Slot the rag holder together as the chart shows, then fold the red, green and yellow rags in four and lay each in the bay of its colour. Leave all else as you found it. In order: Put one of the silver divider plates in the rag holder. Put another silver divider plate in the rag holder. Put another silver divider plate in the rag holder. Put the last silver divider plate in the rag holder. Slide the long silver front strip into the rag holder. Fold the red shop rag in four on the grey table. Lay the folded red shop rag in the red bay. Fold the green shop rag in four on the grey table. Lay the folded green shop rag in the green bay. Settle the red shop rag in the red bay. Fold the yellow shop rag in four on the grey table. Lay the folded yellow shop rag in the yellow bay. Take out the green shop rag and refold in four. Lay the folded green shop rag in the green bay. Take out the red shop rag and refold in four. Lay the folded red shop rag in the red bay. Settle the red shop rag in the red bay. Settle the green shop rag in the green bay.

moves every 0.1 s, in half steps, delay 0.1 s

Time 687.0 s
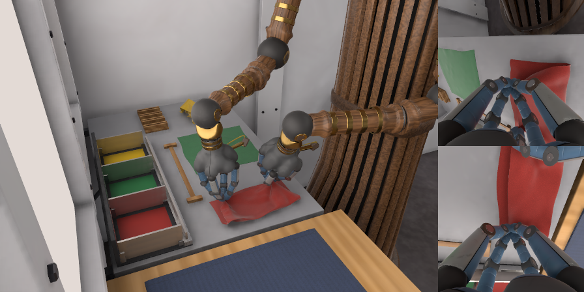C533 R502688474514599498476502403000t500489679i510499681m500508680r488501680e548605562 L542687494485590541589531465000t500509679i510500681m500490681r487496680e655611477

R502512496 L505512497
hold
R502500503
L501500502
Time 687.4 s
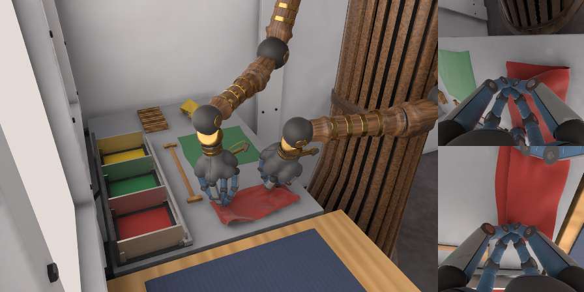C533 R502690473514599498476502403000t500489679i510499681m500508680r488501680e547605561 L542690493484590541589531466000t500509679i510500681m500490680r487496680e655611477

hold
Rt500514492i475501485m500478486r522499487 Lt500485491i475500484m500523485r522504486
R499500506500502500500t500516491i473501483m500476484r524499485 L500498507t500483490i473500482m500526483r525504484
R498500511500504500500t500516490i472501482r525499484 L499498513
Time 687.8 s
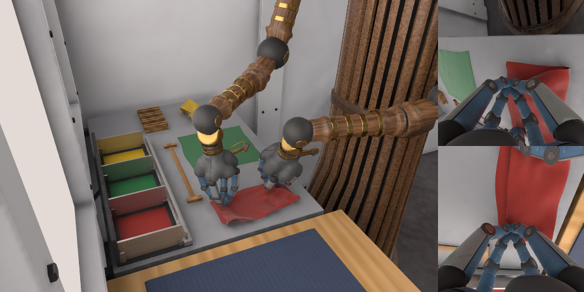C533 R502690473514599498475502403000t500489679i510499681m500508680r488501680e547605562 L542690494484590541589531466000t500509679i510500681m500491680r487496680e655611477

R496498515500506500500m500475483 L499498516
R496498515 L499498516
R498498511500502500500t500511492i479501486m500482487r519499487 L498498511t500489493i479500486m500520487r519504488
R499500506t500499497i497501494m500498495r504499495 Lt500502497i496500493m500503494r504504494
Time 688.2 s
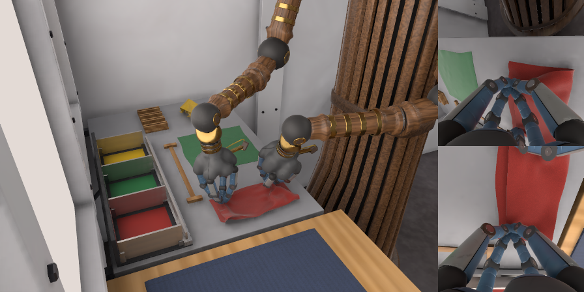C533 R501690475514599498472502404000t500489679i510499681m500508680r488501680e548606563 L541689496484590541589531466000t500509679i510500681m500491680r487496680e655611477

Rt500489499i512501498m500515500r491499498 Lt500510498i514500500m500486500r492504498
Rt500488501i516501501m500516501r488499500 Lt500513500i514500500m500484500r489504500
Rt500488502i511501500m500514501r488500501 Lt500514502i511500501m500488501r488503502
Rt500495501m500507500r493500501 Lt500507502i505500500r493501502
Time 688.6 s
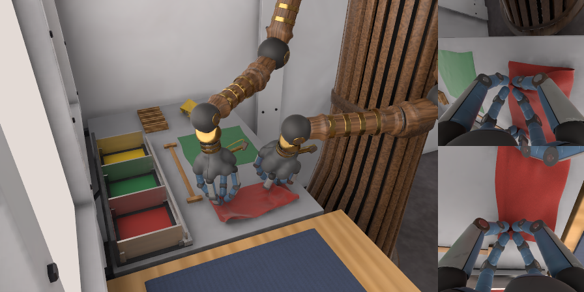C533 R501690476514599498472502404025t500477679i523500680m500522679r478500678e548606563 L541689496484590541589531466025t500522678i522500680m500478679r478500678e655611477

Rt500499500m500502500r498500501 Lr498500500
R501496502t500499500i502500500m500502501r498500501 Li502500499m500498500r499500500
R501490502497498499500t500494500i508500500m500507500r493500500 L503492501t500506500i507500500m500493500r494500500
R501482502496494501500t500488500i513500500m500512500r488500500 L504484499t500512500i513500500m500487500r488500500
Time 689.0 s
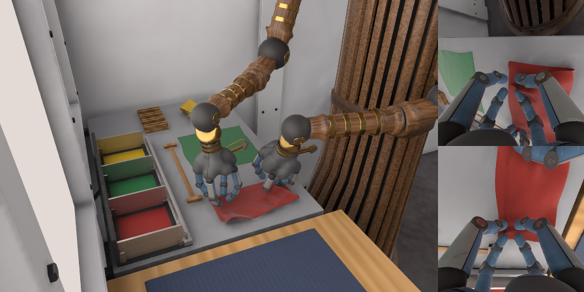C533 R501689475514599497473501404032t500474679i525500679m500526679r474500679e548606563 L541689496484590541589531466031t500526679i525500679m500475679r474500679e655611477

R499468503492488498500t500484500i517500500m500516500r484500500 L505468497t500516500i517500500m500483500r484500500
R499452503489482498500t500497500i502500500m500502500r498500500 L506452491500496500500t500503500i502500500m500498500r498500500
R506454508486476497500t500499500i502500500m500502500r498500500 L508452480500486500500t500500499i501500500m500499500r499500500
R513464515486474497500t500497500i504500500m500505500r495500500 L509464467498476501500t500503500i504500500m500496500r496500500
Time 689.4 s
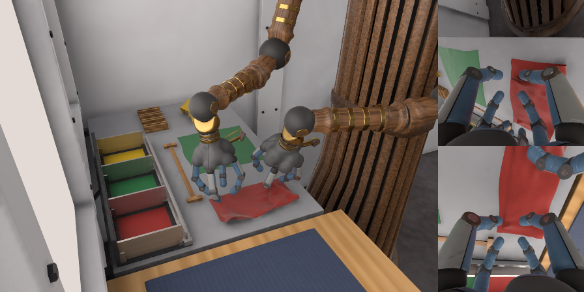C533 R501681476516598491486493401051t500464679i535500679m500535679r465500679e550607567 L542680493482590540590531470051t500536679i535500679m500465679r465500679e659610477

R514476520488476496500t500489500i512500500m500513500r488500500 L510476462498468501500t500511500i512500500m500488500r488500500
R515484521491478497500t500487500i514500500m500514500r486500500 L506484459498466501500t500513500i514500500m500486500r486500500
R515488521491478497500 L505488458498466501500t500509500
R515488521489478498500r495500500 L506488459497464502500
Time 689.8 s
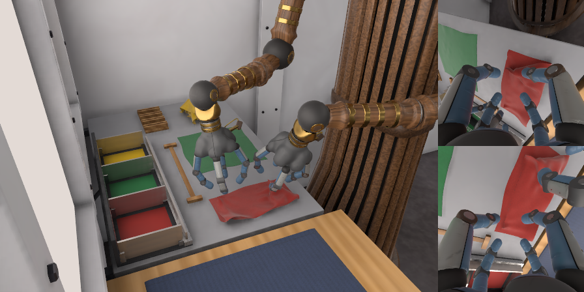C533 R504677480520597486503485401077t500451679i548500679m500548679r452500679e554609572 L544676484473590533595531493076t500548679i548500679m500453679r453500679e666609478

R515488521491478497500 L506488459497464502500
R515488521491480497500 L506488459497466502500
R520488523488482496500 L503488454499466503500
R529488524484484491500 L496488452501470504500
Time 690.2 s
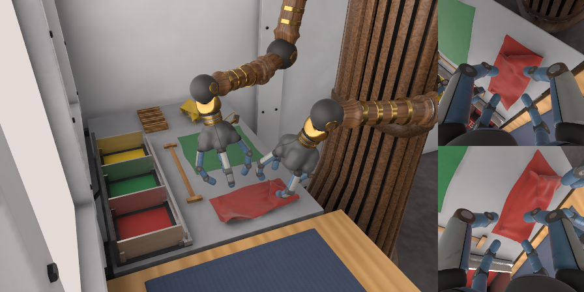C533 R508674484524595481518476404080t500450679i550500679m500550679r450500679e559611576 L544674474464590523593533518079t500550679i549500679m500451679r451500679e671607481

R534492521483498485500 L486492459506486508500
R536500514484512480500 L476500468512506511500
R536504507484520477500 L469504480513520513500
R534504503485524479500 L468506485513526513500
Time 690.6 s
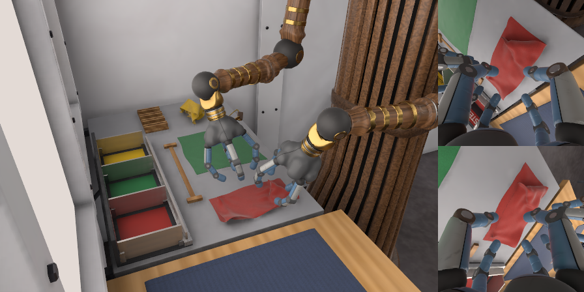C533 R516674487535588468509463408080t500450679i550500679m500550679r450500679e565612582 L539673466458585530590538520079t500550679i550500679m500451679r451500679e667608481

R534504503487526477500 L469506487513526513500
R536506502487526477500 L470506489513526513500
R534514494488522482500 L470512499512522511500
R533524485490516485500 L472520512510516508500
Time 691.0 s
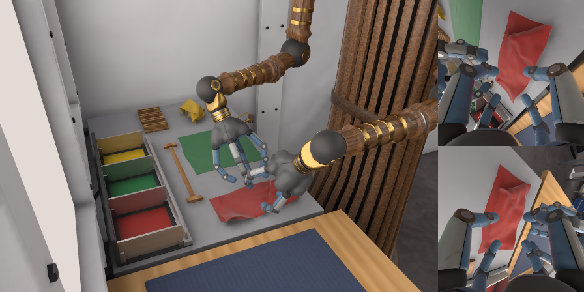C533 R523675485541578453485455412080t500450679i550500679m500550679r450500679e573613587 L532675465458577547589545507079t500550679i550500679m500451679r451500679e655611480

R524524481494510492500 L479524519505510504500
R514520481 L489522520501504502500
R507512488 L496512515
hold
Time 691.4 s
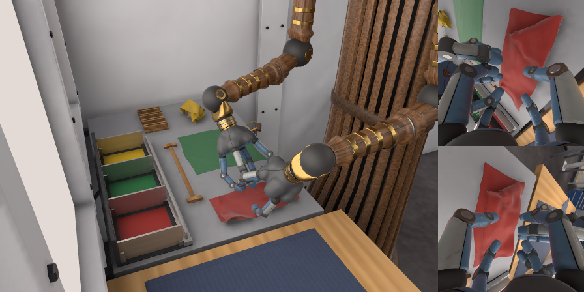C533 R526680481542576450480454414080t500450679i550500679m500550679r450500679e573613587 L529680468458575551589546504079t500550679i550500679m500451679r451500679e650612480

hold
hold
R501504502500498500500 L501504502500498500500
R500512500500496500500 L503512501500496500500
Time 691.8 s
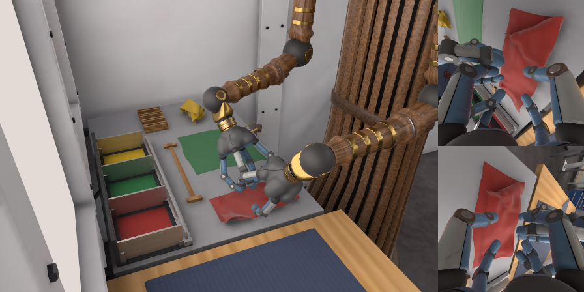C533 R527680482542576450480454414080t500450679i550500679m500550679r450500679e573613587 L529680469458575551589546504079t500550679i550500679m500451679r451500679e651612480

R500524500 L503524501500496500500
R501530502500498500500 L503532501
R503528501500498500500 L501528502498498501500
R501518502t500503500i497500500m500497500r503500500 L501518502t500497500i497500500m500503500r503500500
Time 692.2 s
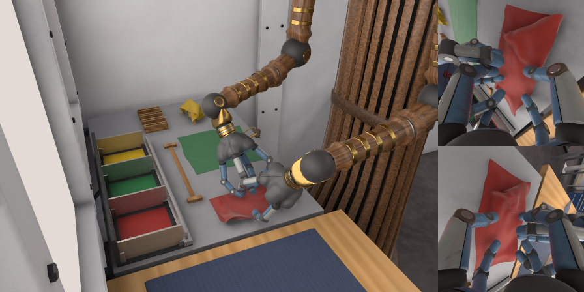C533 R527686481543576451482454413080t500450679i550500679m500550679r450500679e571613586 L529686468457575550588546506079t500550679i550500679m500451679r451500679e651612480

R499508503t500505500i495500500m500495500r505500500 L503508501t500494500i495500500m500505500r505500500
R499504503t500504500 L503506501i495500500m500505500
R499504503t500504500i495500500m500495500r505500500 L503504498t500496500i495500500m500505500r505500500
R498504504t500504500i495500500m500495500r505500500 L503504498t500496500i495500500m500505500r504500500
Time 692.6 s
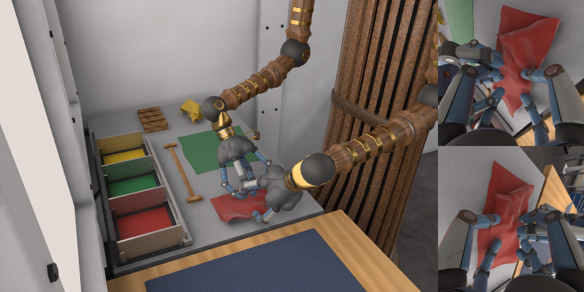C533 R526687482543576451482454413068t500457678i545500679m500545679r456500679e571613585 L530687468457576549588546506067t500542678i545500679m500456679r456500679e651612480

R498504504t500504501i495500500m500495500r505500500 L503504498t500496500i495500500m500505500r504500500
R498502504t500503501i495500500m500495500r504499500 L503504498t500497501i495500500m500506500r504501501
R499502506t500503501i495500500m500495500r504499500 L503504498t500497501i495500500m500506500r504501501e500498493
R499504506t500504500i495500500m500495500r504499500 L506504498t500497501i495500500m500506500r504501501
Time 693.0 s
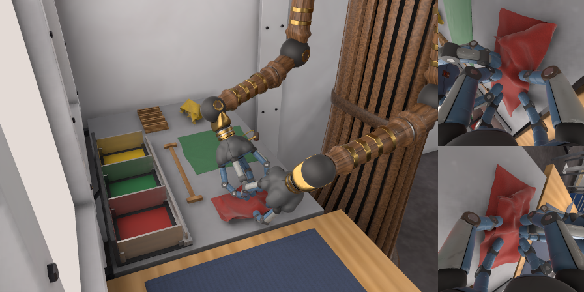C533 R526688482543576451482454413056t500463678i539500679m500539679r461501678e571613585 L530688467457576549588546506054t500536678i539500679m500462679r462499679e651612479

R498504504t500504500i495500500m500495500r504499500 L506504498t500496501i495500500m500506500r505501500
R498504504t500504501i495500500m500495500r504499501 L503504498t500496501i495500500m500506500r505501500
R499504506t500503501i495500500m500495500r504499501 L503504498t500496501i495500500m500506500r505501500
R499504506t500503501i495500500m500495500r504499501 L503504498t500496500i495500500m500506500r505501500
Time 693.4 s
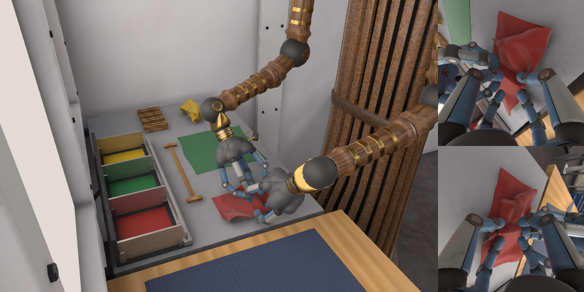C533 R525689483543576451482454413044t500470678i534500679m500534679r468501679e571613585 L531689467457576549588546506040t500529679i533500679m500469679r468499679e651612479

R499504506t500504500i495500500m500495500r505499500 L504504499t500496500i495500499m500506499r505501500
R497504507t500504500i495500500m500495500r505499500 L504504499t500496501i494500500m500506500r504501501
Rt500504501i495500500m500495500r504499500 L505504497t500497501i495500500m500506500r504501501
R498504504t500503501i495500500m500495500r504499501 L505504497t500496500i495500500m500505500r504501500
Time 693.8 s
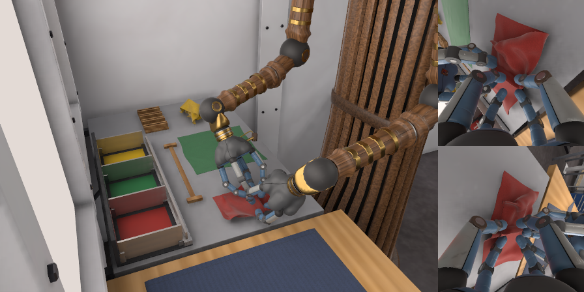C533 R525690484543576451482454413032t500476678i528500679m500528679r474501678e570613585 L531690466457575549588547506027t500522679i527500679m500476679r475499679e651612479

R498504504t500503501i495500500m500495500r504499501 L504504499t500496500i495500500m500506500r505501500
R497504507t500504501i494500500m500494500r504499501 L504504499t500496501i495500500m500506500r505502500
Rt500504501i494500500m500494500r505499500 L505504497t500497501i495500500m500506500
R499504506t500504501i494500500m500494500r505499500 L505504497t500496500i494500499m500506499r505502500
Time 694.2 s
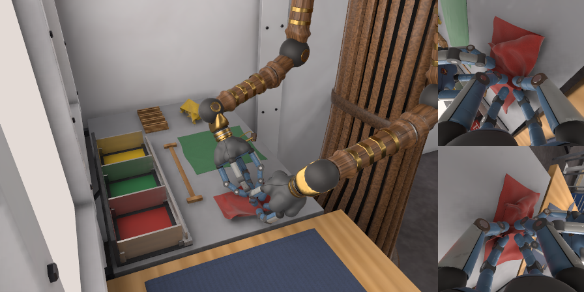C533 R524690484543576451482454413020t500482679i522500679m500522679r480501679e570613585 L532691465457575549588547506015t500516678i522500679m500482680r481499679e651612479

R498504504t500505500i494500499m500494499r505499500 L503504498t500496500i494500499m500506499r504501500
R498504504t500505500i494500499m500494499r505498500 L503504498t500496501i495500500m500506500r504502501
R498504504t500505500i494500500m500494500r505498500 L504504499t500496500i496500500m500505500r505502500
R499502506t500505500i495500500m500495500r506497500 L504504499t500496500i496500500m500506499r505503499
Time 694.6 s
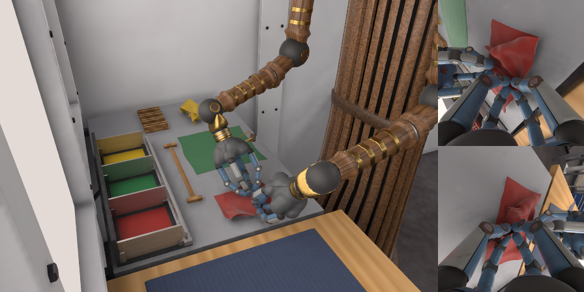C533 R523691485543576451482454413008t500488679i515500679m500516679r484504680e570613585 L533691465457575549588547506005t500512679i516500679m500487680r484496680e651612479

Rt500505500i495500500m500494500r507496499 Lt500495500i495500500m500508499r507504499
Rt500506499i494500499m500493499r503496498 Lt500496500i494500500m499509500r507504499
Rt500508499i493500499m500492498 Lt500500499i493500499m499503498r508504499
Rt500503498i492500499m500495498 Li492500498r510505499
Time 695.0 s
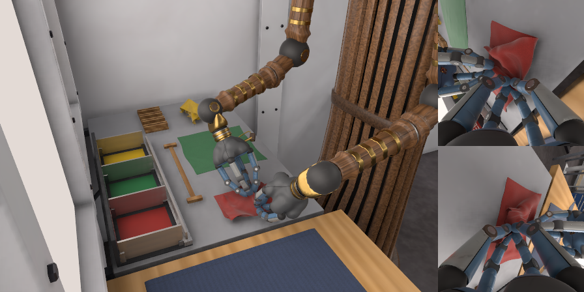C533 R523691485543576451482454413004t500490681i513500681m500514681r484505681e570613585 L533691465457575549588547506003t500511680i514500681m500488683r486495681e651612479

Ri490500500 Li490500500r505505498
Ri489500498 Lt500494498i493500496m500511496r508505495
Rt500508497i491500495m501491496r506495497 L503504501t500491497i489500493m499516494r512505492
Rt500512495i486500489m501485492r512495494 L503502501t500488494i485500488m499521490r518505489
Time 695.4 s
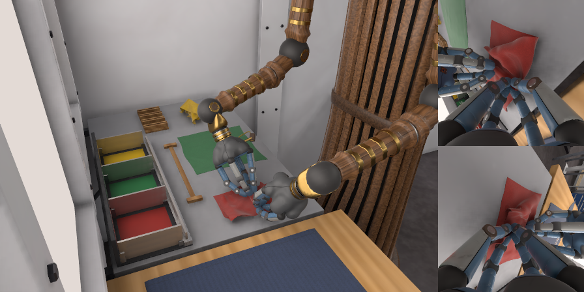C533 R523691485543576451482454413005t500490681i511500684m499514681r484505680e570613585 L533691465456575549588547506002t500510680i511500681m502489681r487495681e651612479

Rt500516492i480500485m501479488r518495490 Lt500485492i479500486m498525487r524505486
R501498502500504500500t500517490i477500484m501477486r521495488 L501500502499504498500t500485491m499525487
R503496501501510502500 L501496502499510498500r523505486
R504492502504518502500m501477486 L501494502496518498500
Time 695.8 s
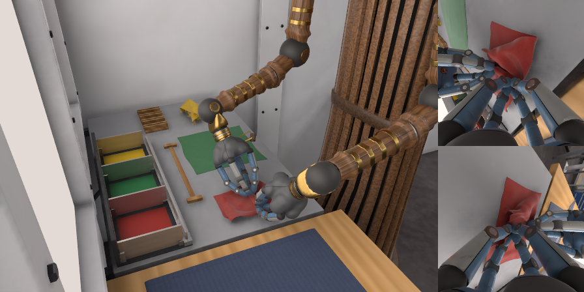C533 R523691485541576449479454414001t500492680i510501681m499513681r485506679e571613586 L532691465459576551589546503000t500511680i511501680m501492682r488496681e650612479

R504488502505526504500 L501490502492526496500
R504484502506530505500 L499484503492530496500
R503478501508530504500 L497478502491530494500
R504462499509520506500 L498462501490520492500
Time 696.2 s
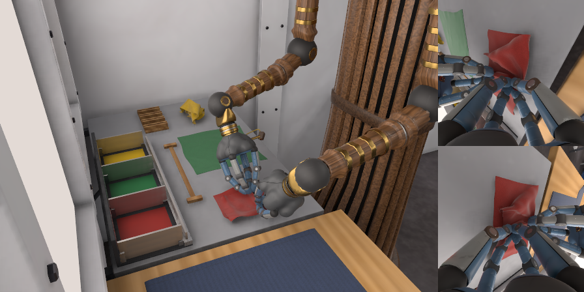C533 R523687485528580446463458418001t500492680i510501681m499513681r485506679e580613591 L533688465472579554588544483000t500511680i511501680m501492682r488496681e641613479

R504446499509508506500 L499444503488508493500
R502452499508502504500 L501450504491502494500
R503468501507500503500 L501468504495502496500
R501484502 L499484503
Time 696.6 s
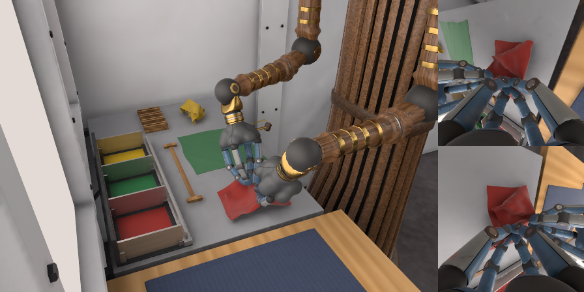C533 R524678485523584450461461417001t500492680i510501681m499512681r485506679e582613592 L533678465477584549589539476000t500511680i511501680m501492682r488496681e641613479

L501494502500500500500
hold
hold
R500490500501500502500 L497490499497500499500
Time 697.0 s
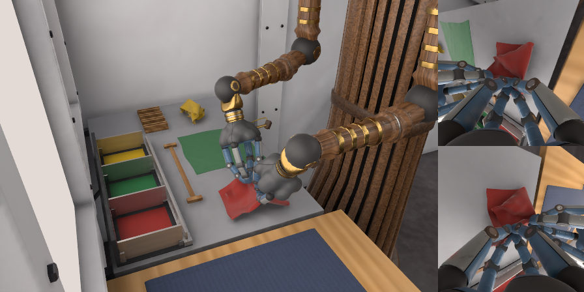C533 R523678484523584451461461416001t500492680i510501681m499512681r485506679e582613592 L533678465477584549589539476000t500511680i511501680m501492682r488496681e641613479

R494478499503502505500 L493478497494502502500
R482460495507504510500 L481460494489504502500
R468450488507504514500 L465452488485504503500
R442458479506504515500 L437458478485504506500
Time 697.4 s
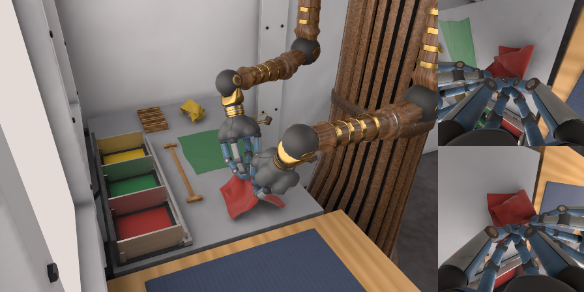C533 R519670483516587454462462416001t500492680i510501681m499512681r485506679e580613590 L528670463476587544588538472000t500511680i511501680m501492682r488496681e638613479

R420474472505506514500 L416474470486504507500
R410486467502506513500 L407488467487504506500
R405494468502506513500 L404496466490504507500
R406498469501506512500 L405498468491502508500
